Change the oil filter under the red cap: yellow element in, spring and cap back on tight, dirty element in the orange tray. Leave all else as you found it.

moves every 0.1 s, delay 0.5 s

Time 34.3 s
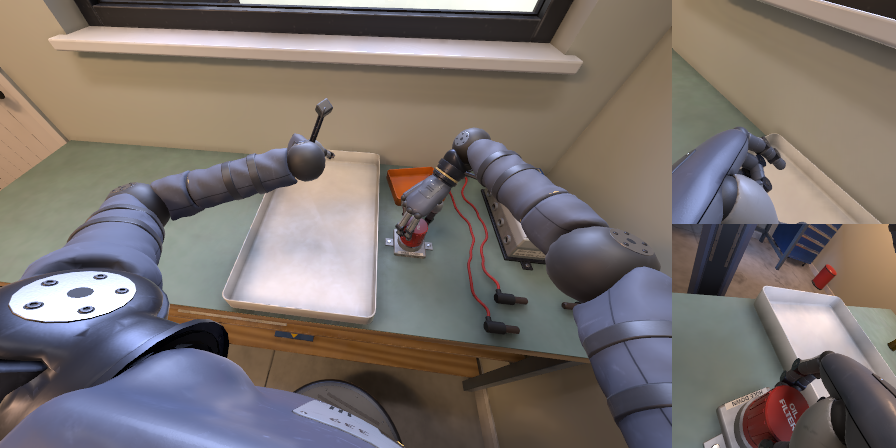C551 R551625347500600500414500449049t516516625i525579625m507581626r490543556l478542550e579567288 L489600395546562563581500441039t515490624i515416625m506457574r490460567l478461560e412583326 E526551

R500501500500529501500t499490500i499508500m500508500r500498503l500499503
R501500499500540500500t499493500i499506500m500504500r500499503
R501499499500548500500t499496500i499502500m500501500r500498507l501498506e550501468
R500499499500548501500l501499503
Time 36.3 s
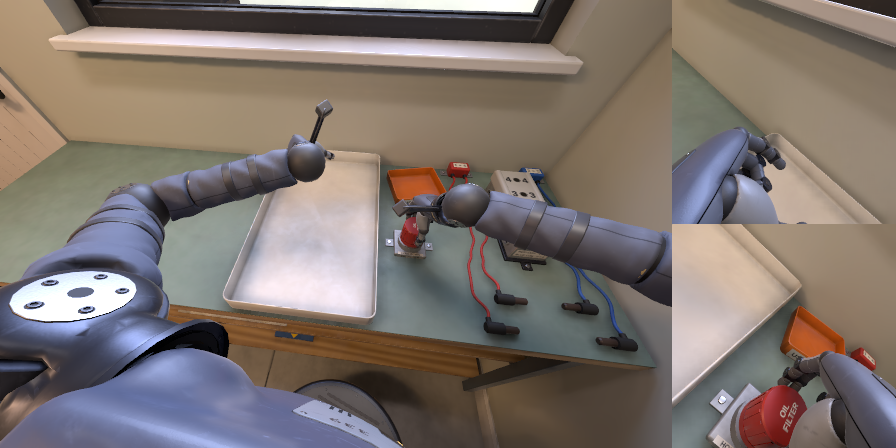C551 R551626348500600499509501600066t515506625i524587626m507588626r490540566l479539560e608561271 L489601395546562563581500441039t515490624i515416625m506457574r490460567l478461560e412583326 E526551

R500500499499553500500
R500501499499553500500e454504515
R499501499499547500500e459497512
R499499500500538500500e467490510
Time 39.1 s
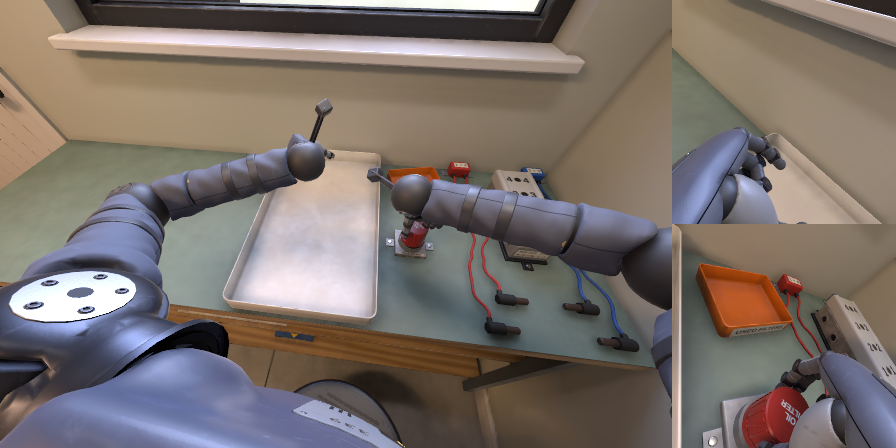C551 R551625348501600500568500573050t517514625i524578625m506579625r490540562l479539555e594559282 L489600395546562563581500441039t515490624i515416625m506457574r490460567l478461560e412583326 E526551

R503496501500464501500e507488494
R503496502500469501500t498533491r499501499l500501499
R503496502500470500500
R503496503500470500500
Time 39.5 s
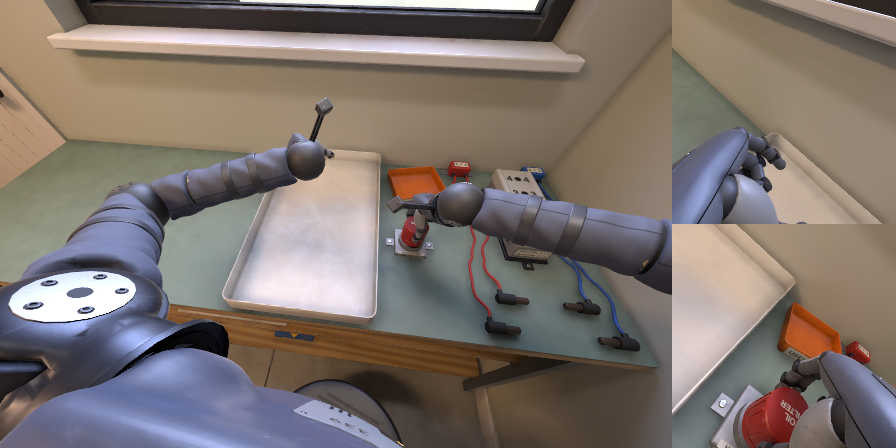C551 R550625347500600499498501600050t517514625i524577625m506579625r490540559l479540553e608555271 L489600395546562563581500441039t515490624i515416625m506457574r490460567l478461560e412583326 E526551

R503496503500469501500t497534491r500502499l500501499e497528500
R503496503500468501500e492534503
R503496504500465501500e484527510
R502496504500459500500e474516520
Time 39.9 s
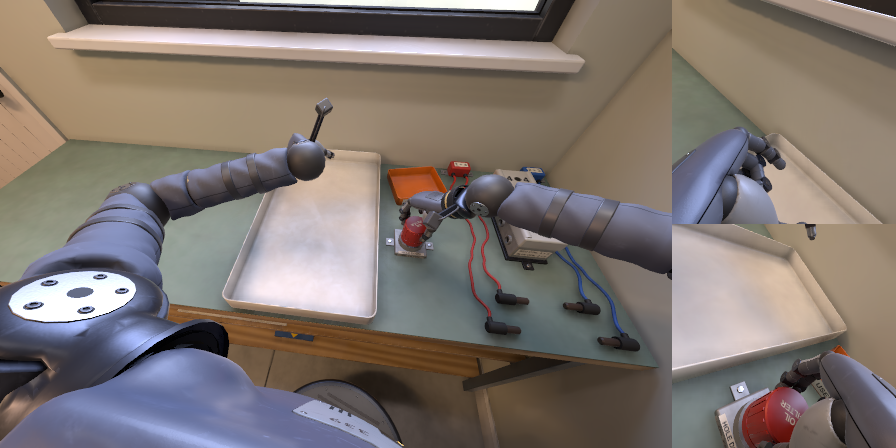C551 R550625347501600499447501585050t517514625i524578625m506579625r490541557l479540552e612552268 L489600395546562563581500441039t515490624i515416625m506457574r490460567l478461560e412583326 E526551

R502496504500454500500e464507528
R502496504500450500500e453500534
R501496504499452500500e445494534
R500496504499460500500e445491529
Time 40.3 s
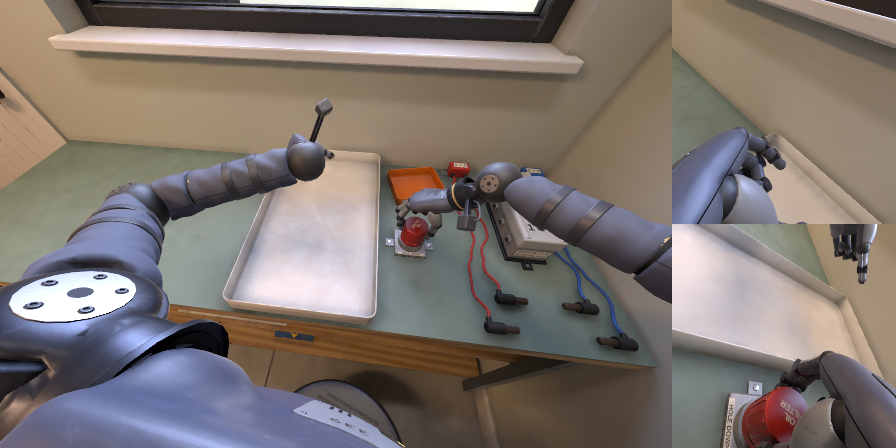C551 R550625347500600500413500550050t517514625i525578625m506579625r490543556l478542551e610563268 L489600395546562563581500441039t515490624i515416625m506457574r490460567l478461560e412583326 E526551

R500496504500472500500t496533492
R499496504500487500500
hold
hold
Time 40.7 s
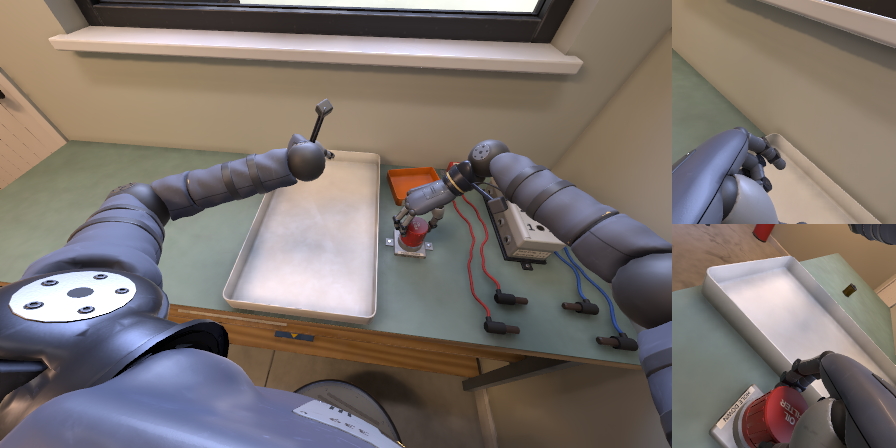C551 R551625347500600500402500481050t517514625i525578625m506579625r490543556l478542551e596568279 L489600395546562563581500441039t515490624i515416625m506457574r490460567l478461560e412583326 E526551

hold
R499497503t497518497i498490499m500489498
R499498503500502500500t500502500i500499500m500499500
R499499504500505500500t500499500i500501500m500501500
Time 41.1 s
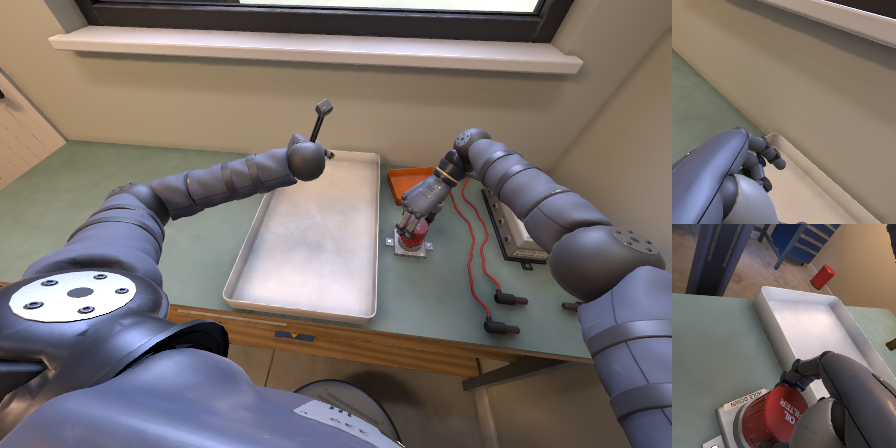C551 R551625347500600500414500449050t517514625i525578626m506580626r490543556l478542551e580566287 L489600395546562563581500441039t515490624i515416625m506457574r490460567l478461560e412583326 E526551

R499501503500510500500t500497500i500502500m500502500
R499501502500521500500t499496500i499502500m500503500
R500501500500532500500t499492500i499505500m500507500r500499502l500499501
R501500499500542500500t499493499i499508499r500498504l500499503e550503471
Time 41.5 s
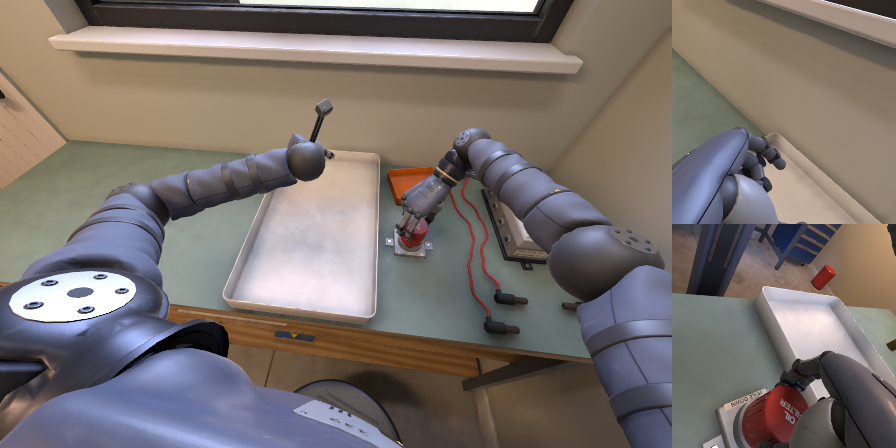C551 R551625347500600500414500449050t517514625i525579626m506580626r490543556l478542551e579566288 L489600395546562563581500441039t515490624i515416625m506457574r490460567l478461560e412583326 E526551

R501499498500549501500t499496499i499506499m500503499r500499503l501498506
R500499498500548501500t499500500i499502500r500499506
R499499499500544501500i499499500r500499505l500499502e531485477
R499499500500540501500r500500504l500500502
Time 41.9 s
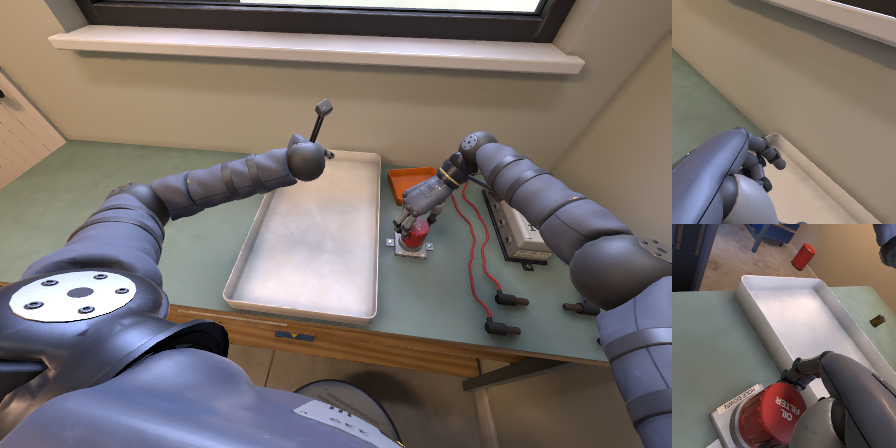C551 R551625348501600500405501470058t517510625i525583626m506583626r490543556l478542551e586567284 L489600395546562563581500441039t515490624i515416625m506457574r490460567l478461560e413583325 E526551

R500499499500535501500i500499500r500500502e514477491
R500500499500532501500r500500502l501499502
R500500499500531500500l501500502e505487496
R499500499500533500500r500500502
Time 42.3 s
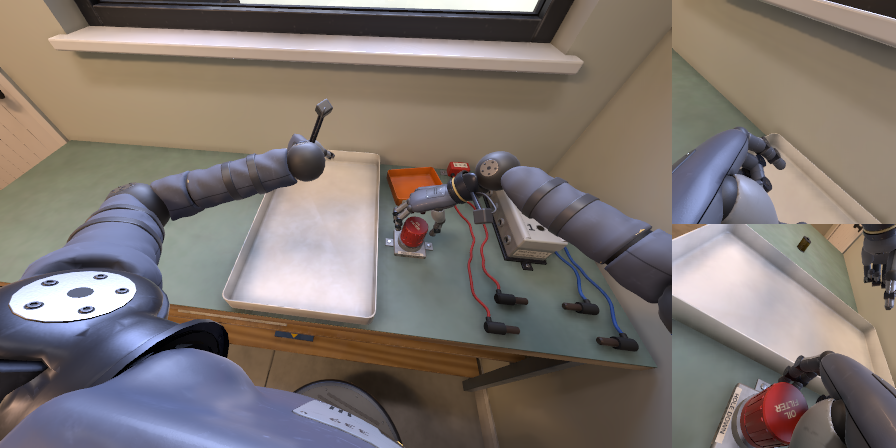C551 R551626348501600500407501537068t516505624i524589625m506588625r490541561l479539556e605568272 L489600395546562563581500441039t515490624i515416625m506457574r490460567l478461560e412583326 E526551

R499500500500535500500r500500501e498503502
R499500501500536500500l500500501
R500500501501542500500
R501499501501548500500e482508516
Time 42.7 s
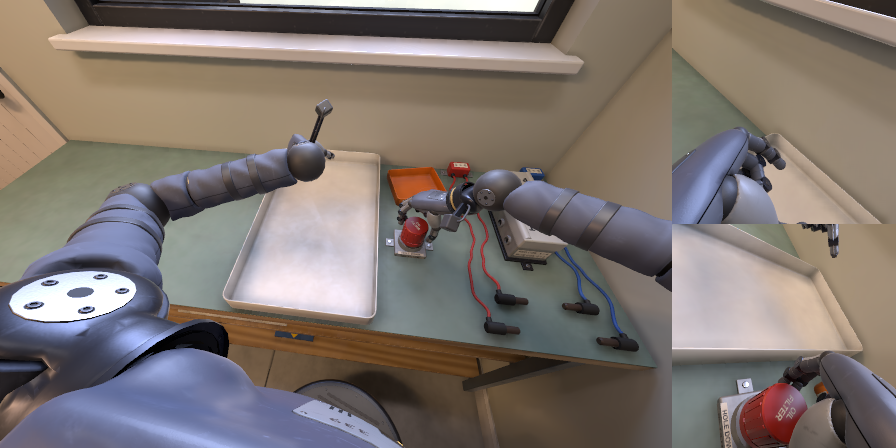C551 R551626347501600500438501579067t516506625i524587625m506588625r490541565l479539558e612558267 L489600395546562563581500441039t515490624i515416625m506457574r490460567l478461560e412583326 E526551

R500499500500551500500
R499499501500553500500
R500500501500553499500e461511526
R500501500500553499500
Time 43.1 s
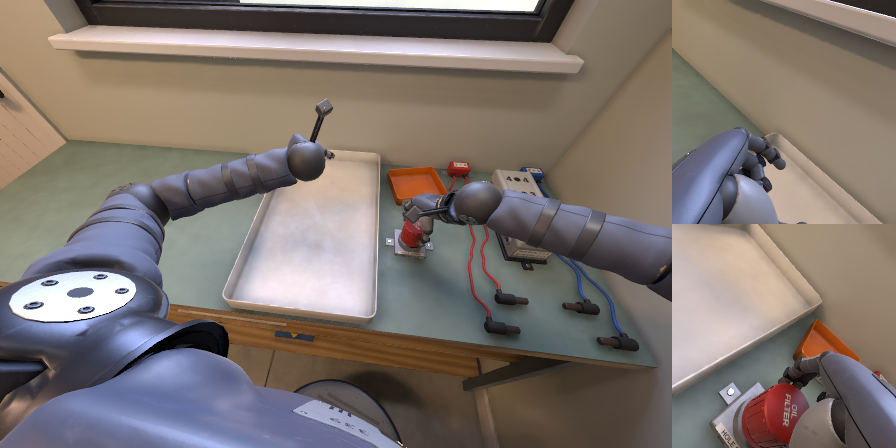C551 R551625347500600499487501599067t516506625i524587625m506588625r490541566l479539559e611558268 L489600395546562563581500441039t515490624i515416625m506457574r490460567l478461560e412583326 E526551

R500500499500553500500e457510522
R500500499499553500500
R500500499499553500500e454509517
R499501499499552500500e455501515
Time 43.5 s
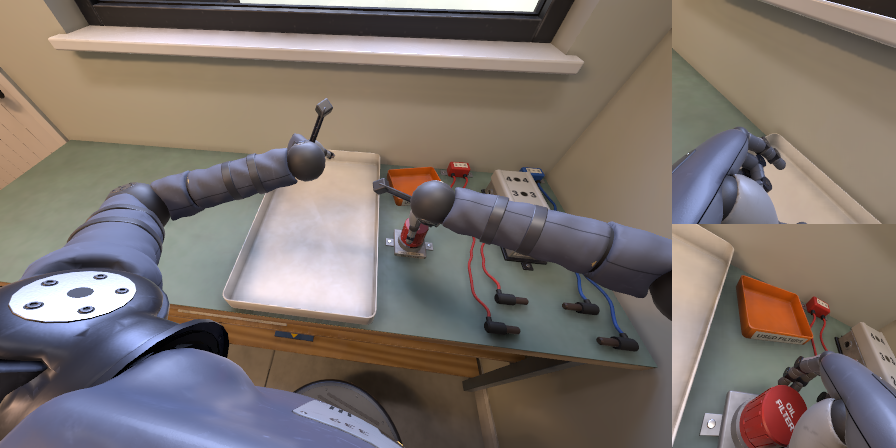C551 R551625347499600500560500580067t516506625i524587625m506588625r490540566l479539560e601563276 L489600395546562563581500441039t515490624i515416625m506457574r490460567l478461560e412583326 E526551

R499500499499545500500e462493512
R500500500500535500500e470488510
R501499500500520500500
R501499500500507500500
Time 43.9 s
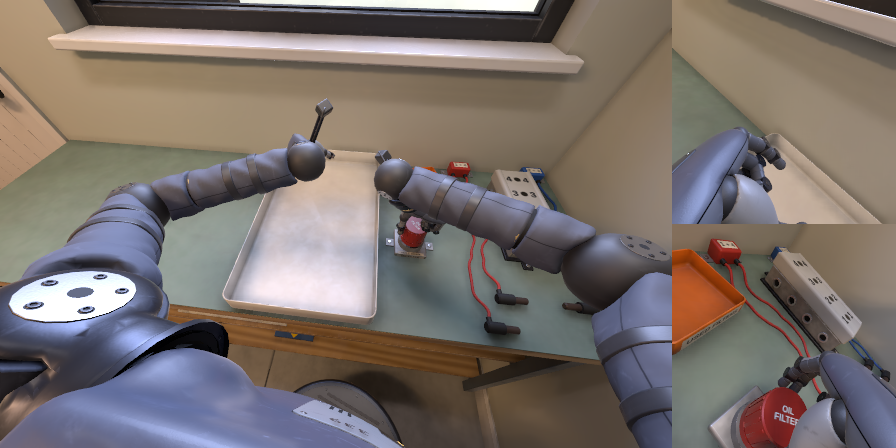C551 R551625347500600501599500512067t516506625i524587625m506588625r490540566l479539560e584568285 L489600395546562563581500441039t515490624i515416625m506457574r490460567l478461560e412583326 E526551

hold
hold
Rt499502500i500496500m500497500
R500500500500499500500t499504500i500495500m500495500
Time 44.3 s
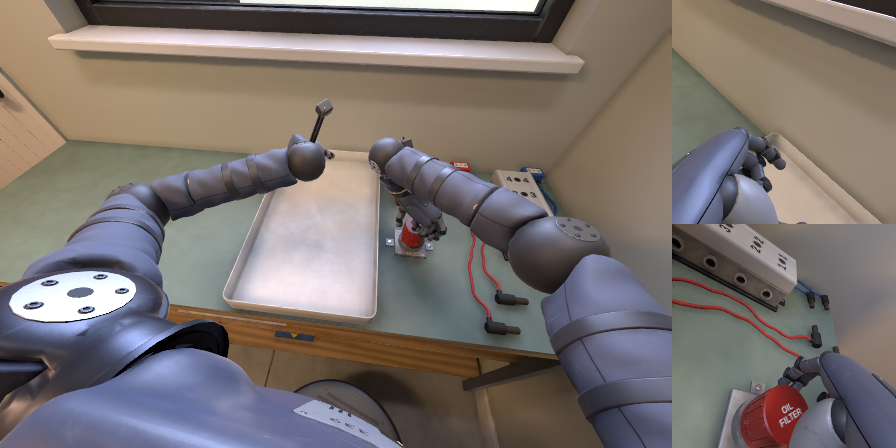C551 R551625347500600500588500453067t516506625i524587625m506588625r490540566l479539560e567566290 L489600395546562563581500441039t515490624i515416625m506457574r490460567l478461560e412583326 E526551

R500500499500498500500i500495500
R500500499500497500500t500504500i500495500m500495500
R500500500500493500500t500504500i500495500m500495500
R500500500500487500500i500495500m500495500
R500499500500477500500t500499500i500495500m500495500
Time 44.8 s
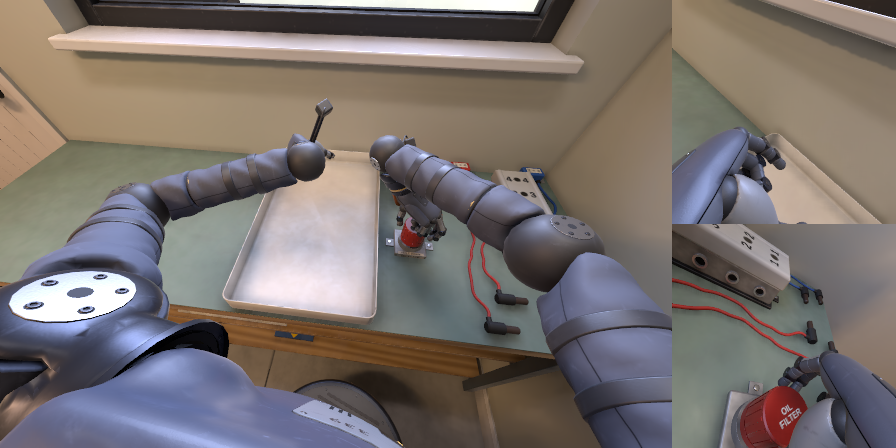C551 R551625347500600500587500451066t515506625i524587625m506587625r490540566l479539560e566565291 L489600395546562563581500441039t515490624i515416625m506457574r490460567l478461560e412583326 E526551

R500499500500467500500t500511499i500495499m500495499r500500499l500500499
R500499500500458500500t501524496i499489498m500490497r500500497l500500497
R500499500500451500500t502535492i499485497m500486496l501500497
R500498500500449500500r500500497
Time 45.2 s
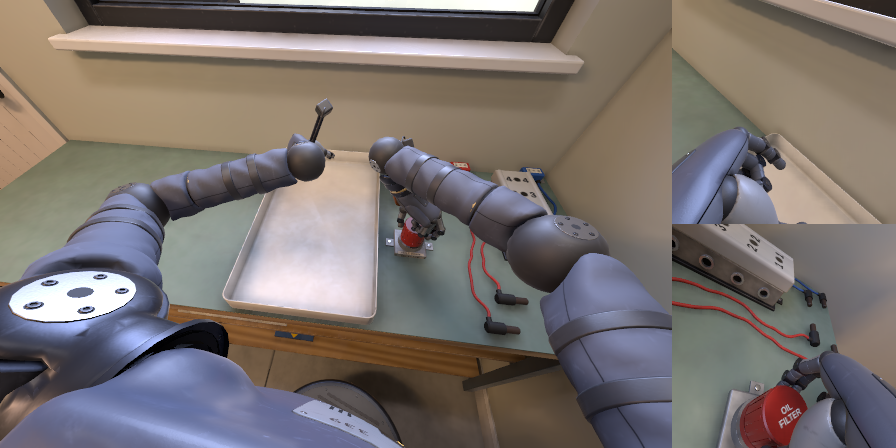C551 R551625347500600500590500456055t515511625i524580625m506581625r490540566l479539560e567565291 L489600395546562563581500441039t515490624i515416625m506457574r490460567l478461560e412583326 E526551

R500498499500449500500t502535492i498482497m499483496r500500497l501501497
R501498500500449501500t502534492
R501497500500449501500r500500497
R501497499500448500500r500500497l500500498e537489475
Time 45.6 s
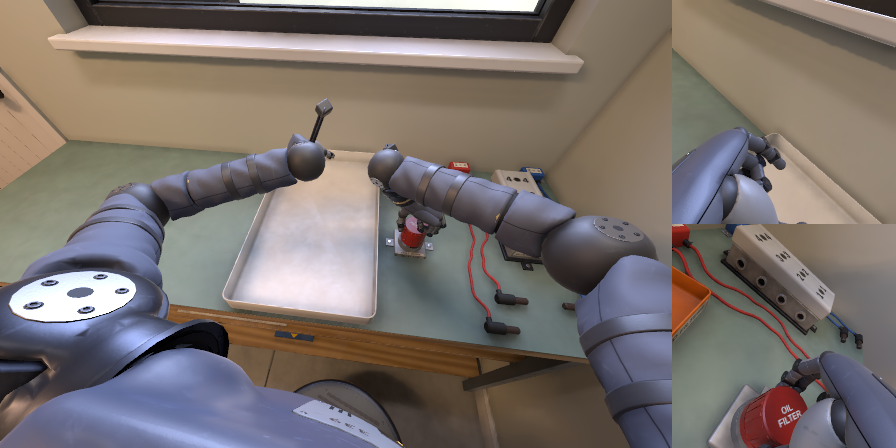C551 R551625347500600500600500502052t515512625i524578625m506579625r490540565l478539559e578563288 L489600395546562563581500441039t515490624i515416625m506457574r490460567l478461560e412583326 E526551

R501497499500449500500
R501497499500453501500t500534491r500501497l500500498e525489479
R501497499500456501500
R501497499500460501500
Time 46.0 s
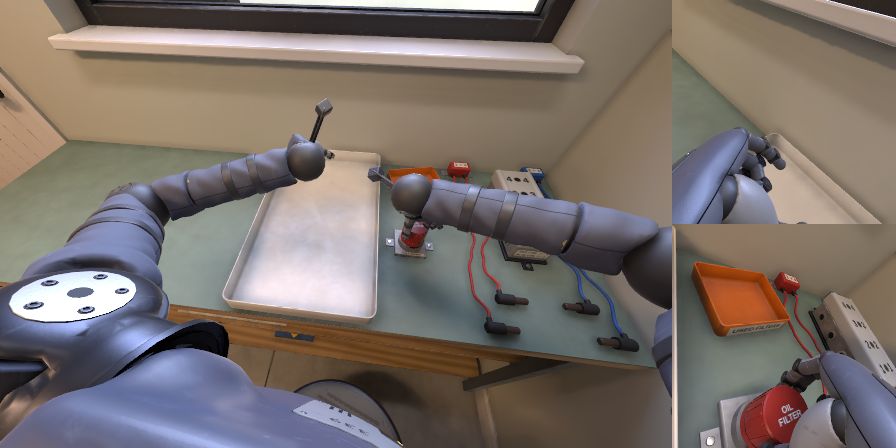C551 R551625347500600500569500572050t516513625i524578625m506578625r490540561l479540555e596558280 L489600395546562563581500441039t515490624i515416625m506457574r490460567l478461560e412583326 E526551

R501497499500466501500t499533492m501482495r499501499l500501499
R501496500499469500500
R501496500499470500500
R501496500500470501500r500501499l500501499
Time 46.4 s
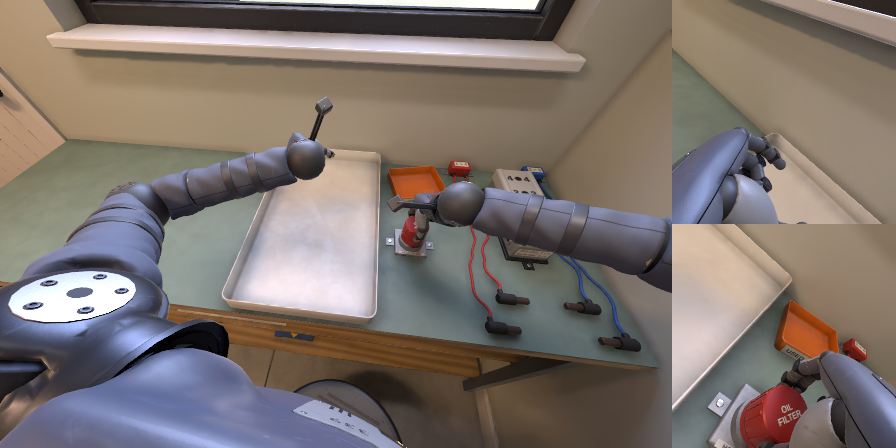C552 R551624347501600500500500600050t517514625i524579625m505579625r490541558l479540553e609554270 L489600395546562563581500441039t515490624i515416625m506457574r490460567l478461560e412583325 E526551

R501496500500470501500e496529501
R501496500499468500500e490531505
R501497500499463500500
R501497500499457500500
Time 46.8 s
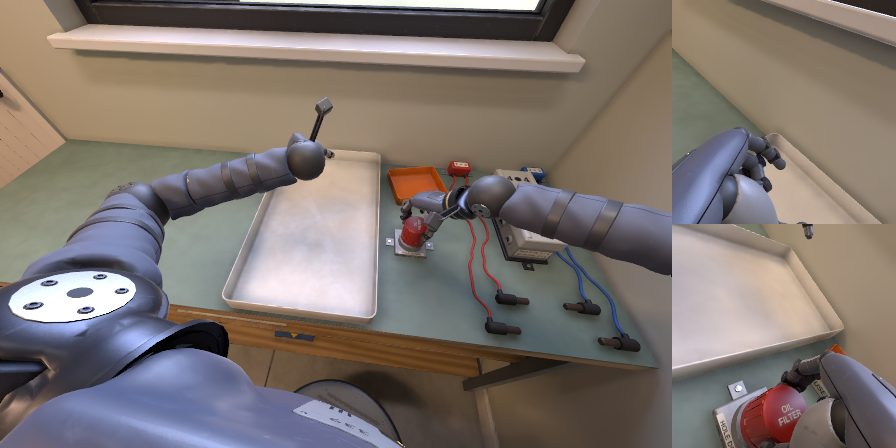C552 R551624347501600500448501585050t516514625i524579625m506579626r490542557l478541552e612552267 L489600395546562563581500441039t515490624i515416625m506457574r490460567l478461560e412583325 E526551

R501496500499452500500
R501496500499450500500
R501496500499455500500
R501496500499462500500
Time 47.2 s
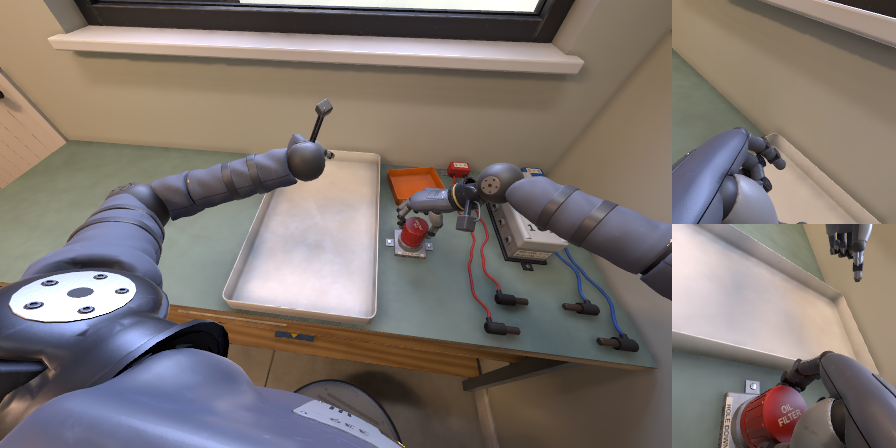C551 R551625347501600501415500552050t515514625i524579625m507579626r490543556l478542551e610563268 L489600395546562563581500441039t515490624i515416625m506457574r490460567l478461560e412583325 E526551

R501496500499476499500
R500496500499491499500
hold
hold
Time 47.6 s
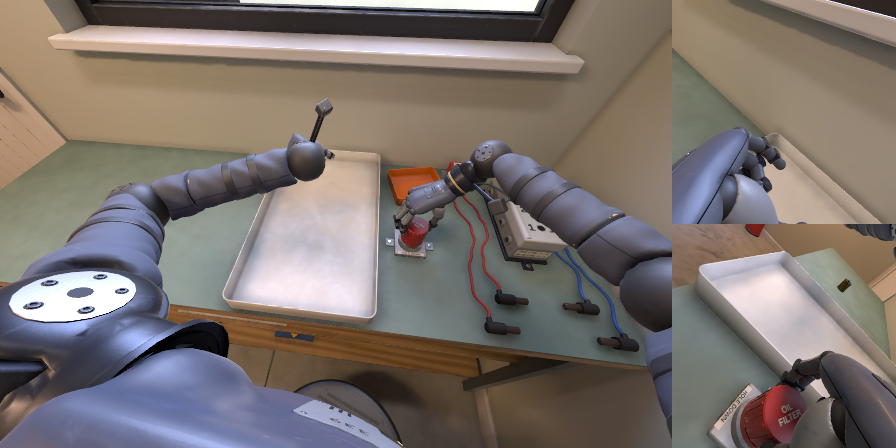C551 R551625347500600501401500485050t515514625i524579625m507579626r490543556l478542551e595568279 L489600395546562563581500441039t515490624i515416625m506457574r490460567l478461560e412583326 E526551

R501497500t501530494i498483497m499483495
R501498500t500514498i499492499m500492498
R501499500499505499500t500499500i500501500m501500500e504497499
R501500500499511500500t500498500i500502500m500502500
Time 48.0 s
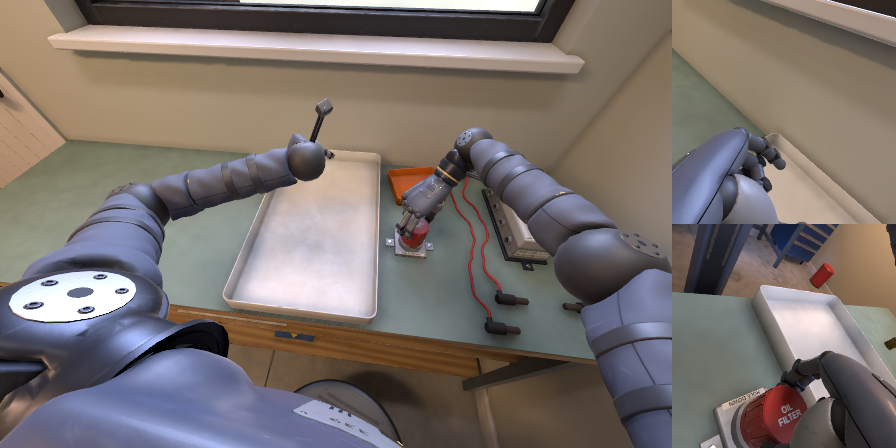C551 R551625347500600501414500449050t515514625i524579625m507579626r490543556l478542551e581567286 L489600395546562563581500441039t515490624i515416625m506457574r490460567l478461560e413583326 E526551

R501501500500521500500t501497500i500503500m500503500
R501501500500531500500t501496500i500503500m500503500
R501500500500542500500t500492500i499508500m500508500r500498502l500499501e547501474
R500499499500549501500t500494500i499508500r500498506l501498505
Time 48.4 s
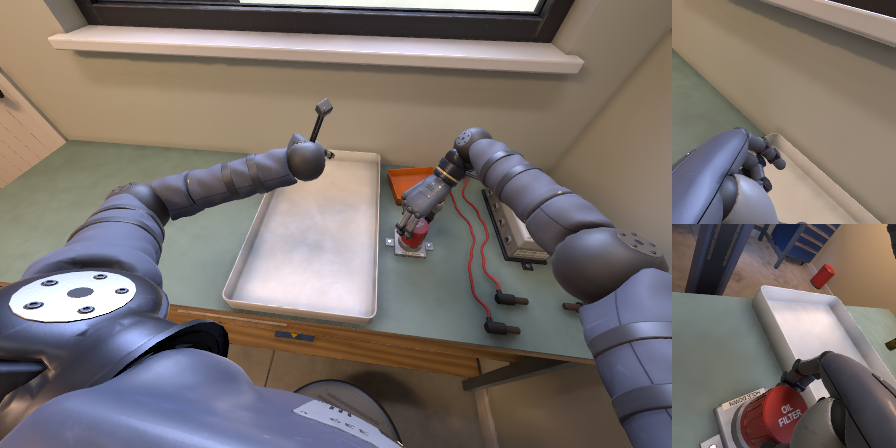C551 R551625347500600501414500449051t515514625i524579625m506579626r490543556l478542551e581567287 L489600395546562563581500441039t515490624i515416625m506457574r490460567l478461560e412583326 E526551

R499499498499548502500t500497500m499503500r500500505l500499504
R498499499500545502500i500499500m499499500r500499504l500499503e530484478
R499500500500541501500t500501500r500500502l501498503
R499500500500535501500r500500502l501498503
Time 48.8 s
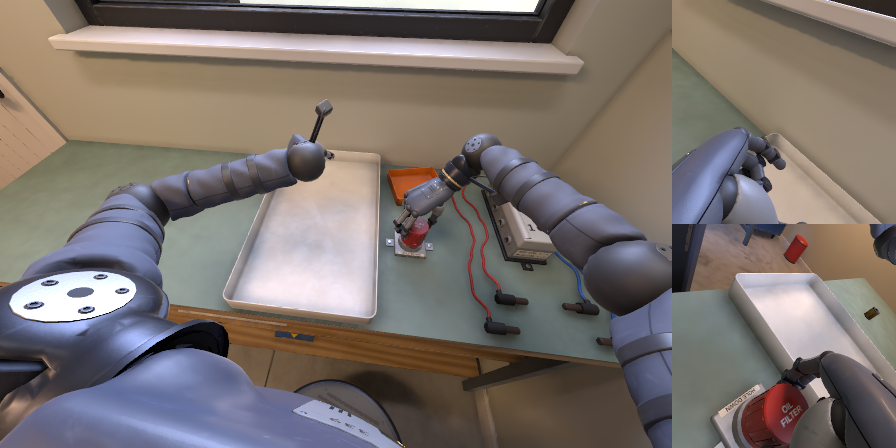C551 R551625347501600501403501476058t515510625i524583626m507583626r490543556l478542551e592568281 L489601395546562563581500441039t515490624i515416625m506457574r490460567l478461560e412583326 E526551

R499500500500532501500r500500502
R500499499500531500500r500500502l500500502e503483499
R499499499500532500500r500500502e502496498
R499500500500534500500r500500502
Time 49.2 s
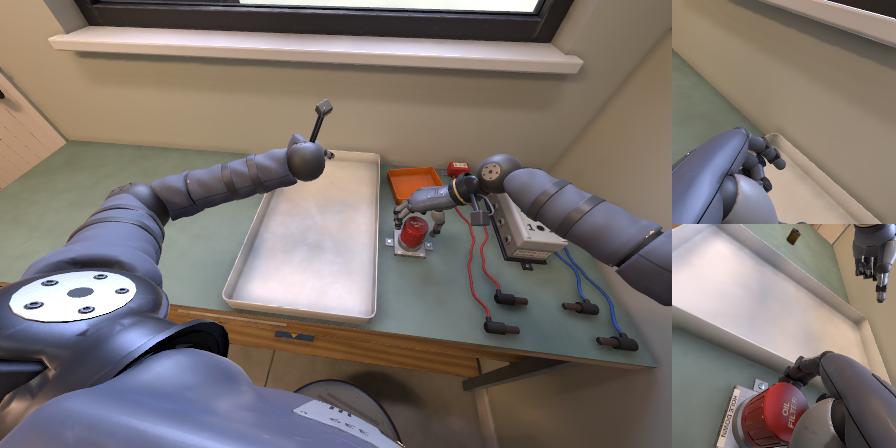C551 R551625347501600500410501545069t515505625i524590626m506589626r490541561l478540555e608564270 L489600395546562563581500441039t515490624i515416625m506457574r490460567l478461560e412583326 E526551

R500500501500535500500l500501501
R500500501500541500500
R500499501501547500500e482510516
R500499501501551500500
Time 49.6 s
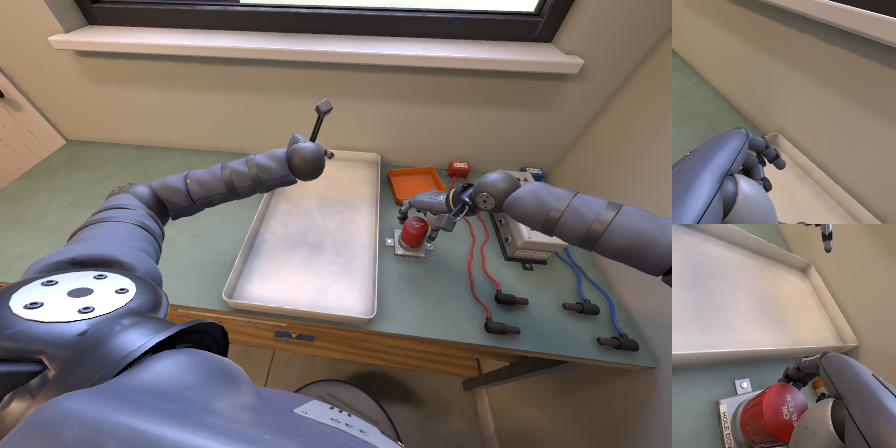C551 R551625347501600500443501582067t515506625i524587626m506588626r490541564l479538558e612555267 L489600395546562563581500441039t515490624i515416625m506457574r490460567l478461560e412583326 E526551

R500500501500553500500e468507525
R500500500500553500500
R499500500500553499500
R499501500499553499500e456512522
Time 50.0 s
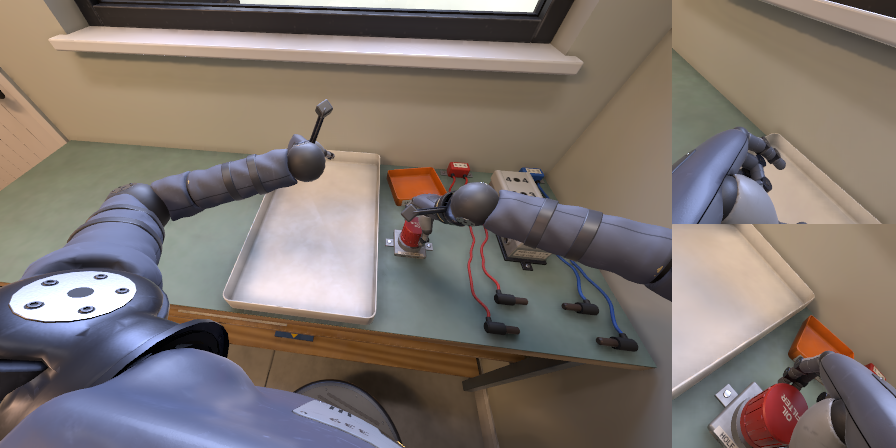C551 R551626347500600499494501600067t515506625i524587626m506588626r490541566l478539559e610559269 L489601395546562563581500441039t515490624i515416625m506457574r490460567l478461560e412583326 E526551

R500500499499553500500
R500500499499553500500
R500501499499553500500e456506513
R499500499500546500500e462493512
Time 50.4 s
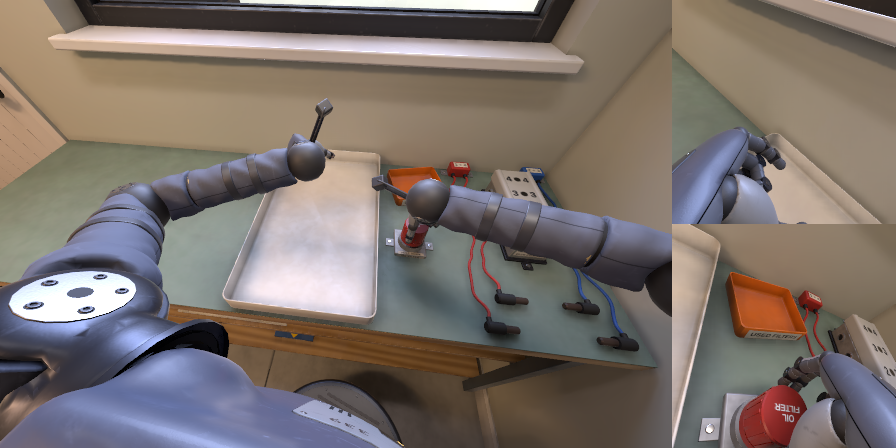C551 R551625347499600501566500575067t515506625i524587626m506588626r490541566l478539559e598562279 L489600395546562563581500441039t515490624i515416625m506457574r490460567l478461560e412583326 E526551

R499499500500536500500e470488509
R500499500500522500500
hold
hold
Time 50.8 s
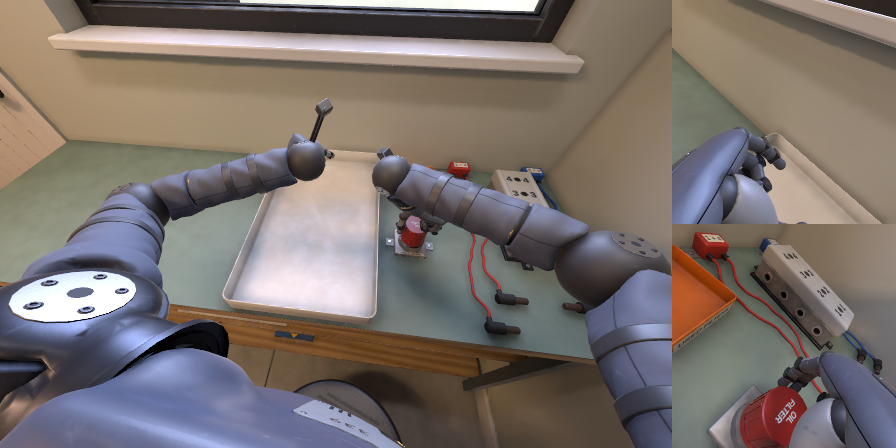C551 R551625347500600500600500504067t515506625i524587626m506588626r490541566l478539559e579568287 L489600395546562563581500441039t515490624i515416625m506457574r490460567l478461560e412583326 E526551

Rt500501500i500498500m500497500
R501500500500499500500t500504500i500496500m500495500
R500500500500498500500i500496500
R500500500500497500500t500504500i500496500m500495500
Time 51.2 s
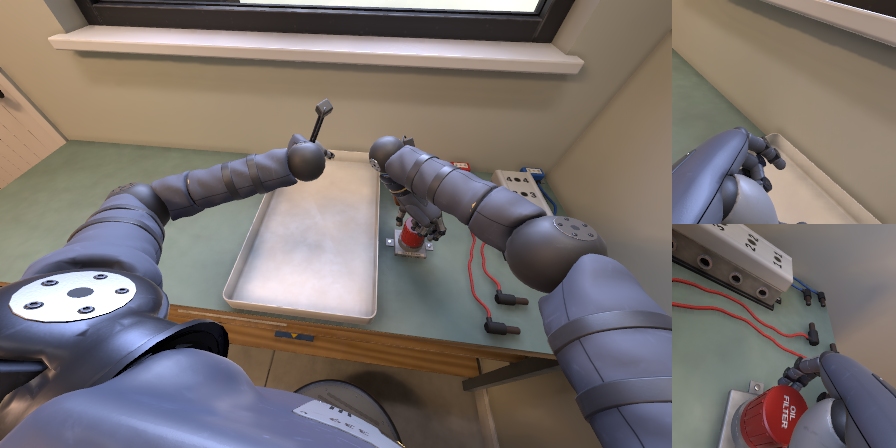C551 R551625347500600500587500451067t515506625i524587626m506588626r490541566l478539559e566566291 L489600395546562563581500441039t515490624i515416625m506457574r490460567l478461560e412583326 E526551

R500500500500493500500t500503500i500496500m500494500
R501500500500487500500t500504500i500495500m500494499e511495499
R501500500500477500500i500495500m500497499
R500499500500467500500t500499500i500495500m500500499
